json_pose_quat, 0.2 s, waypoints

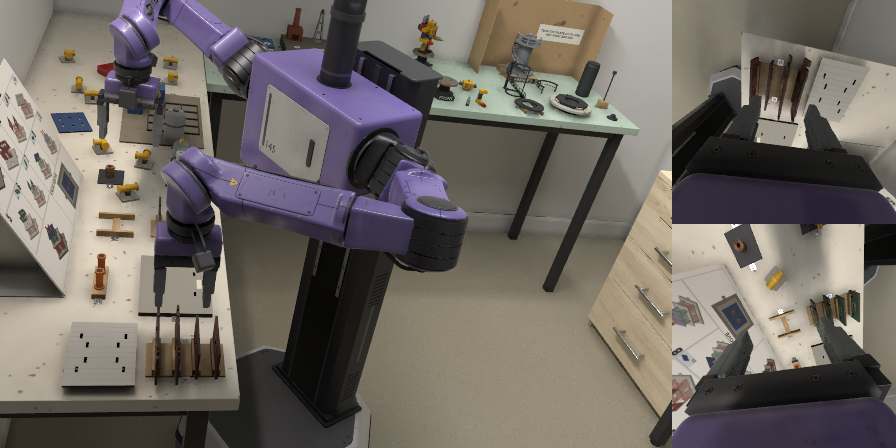R 348 -237 181, 0 0 -100, -80 61 0, 94. L 475 213 144, 0 0 -100, 89 -46 0, 61. Base. Camera 949 954 863, -61 -59 -53, -76 62 19
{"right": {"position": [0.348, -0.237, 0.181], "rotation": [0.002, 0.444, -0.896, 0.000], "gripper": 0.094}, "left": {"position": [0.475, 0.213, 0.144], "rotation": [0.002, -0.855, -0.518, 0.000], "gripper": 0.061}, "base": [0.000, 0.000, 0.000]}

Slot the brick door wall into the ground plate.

{"left": {"position": [0.473, 0.208, 0.105], "rotation": [0.000, -0.856, -0.517, -0.001], "gripper": 0.033}}
